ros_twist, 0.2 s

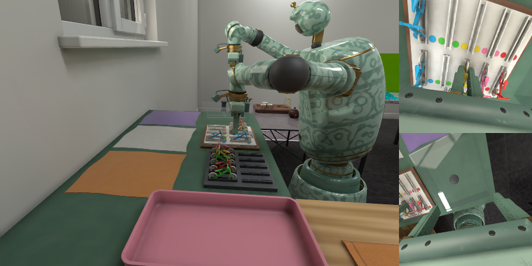R 494 -75 198, 0 0 -100, 0 -100 0, 110. L 459 208 38, 1 -6 -100, 9 -99 7, 8. Base. Camera 441 1092 346, 17 -92 -35, -98 -18 1

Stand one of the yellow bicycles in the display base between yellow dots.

right_twist: {linear: {x: 0.000, y: 0.000, z: 0.000}, angular: {x: 0.00, y: 0.00, z: 0.00}}
right_gripper: {position: 0.110}
left_twist: {linear: {x: -0.003, y: -0.003, z: 0.002}, angular: {x: 0.00, y: 0.00, z: 0.00}}
left_gripper: {position: 0.019}
cmd_vel: {linear: {x: 0.000, y: 0.000}, angular: {z: 0.00}}
